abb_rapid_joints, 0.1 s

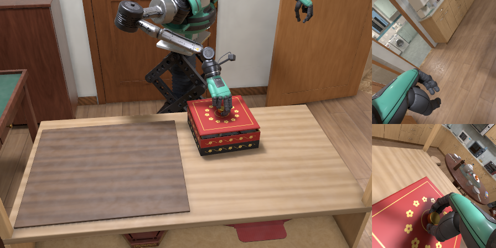R joints 62 113 -76 126 53 -52 73, 357 -511 120, -1 1 -100, 77 -64 -1, 21, tips 15 29 124, 24 65 125, 6 65 125, -10 43 56, -22 42 51. L joints 60 73 -45 115 63 -74 38, 508 309 220, 0 1 -100, -100 0 0, 13, tips 15 -33 124, 24 -60 125, 7 -61 125, -10 -40 66, -22 -39 60. Torso joints 279. Base. Camera 728 -1725 965, -32 74 -59, 92 40 0
T_ROB_R: MoveAbsJ [61.6,113.5,-75.9,125.6,53.4,-51.6,72.6], vmax, fine, tool0;
T_ROB_R: g_MoveTo 21.1;
T_ROB_R: Set_thumb [14.7,29.0,123.9];
T_ROB_R: Set_index [23.7,64.8,124.9];
T_ROB_R: Set_middle [5.9,65.2,125.1];
T_ROB_R: Set_ring [-10.0,43.2,55.8];
T_ROB_R: Set_little [-21.8,41.6,50.9];
T_ROB_L: MoveAbsJ [60.1,73.4,-45.0,115.4,63.3,-74.5,37.7], vmax, fine, tool0;
T_ROB_L: g_MoveTo 12.6;
T_ROB_L: Set_thumb [15.0,-33.2,124.0];
T_ROB_L: Set_index [23.7,-60.3,125.0];
T_ROB_L: Set_middle [6.5,-61.3,125.0];
T_ROB_L: Set_ring [-9.7,-40.0,66.0];
T_ROB_L: Set_little [-21.5,-38.9,59.9];
Set_torso [279.2];
Set_base [0.0,0.0,0.0];

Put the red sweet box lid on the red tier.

T_ROB_R: MoveAbsJ [61.4,112.9,-76.6,125.9,51.3,-51.2,74.5], vmax, fine, tool0;
T_ROB_R: g_MoveTo 6.0;
T_ROB_R: Set_thumb [18.4,59.0,111.9];
T_ROB_R: Set_index [21.3,50.7,120.0];
T_ROB_R: Set_middle [5.8,50.4,119.0];
T_ROB_R: Set_ring [-10.1,43.5,55.6];
T_ROB_R: Set_little [-21.4,41.6,50.9];
T_ROB_L: MoveAbsJ [60.1,73.5,-45.0,115.4,63.3,-74.4,37.7], vmax, fine, tool0;
T_ROB_L: g_MoveTo 12.5;
T_ROB_L: Set_thumb [15.2,-33.4,123.7];
T_ROB_L: Set_index [23.7,-60.2,125.0];
T_ROB_L: Set_ring [-9.7,-40.0,65.7];
T_ROB_L: Set_little [-20.6,-39.0,59.9];
Set_base [0.1,0.1,0.0];
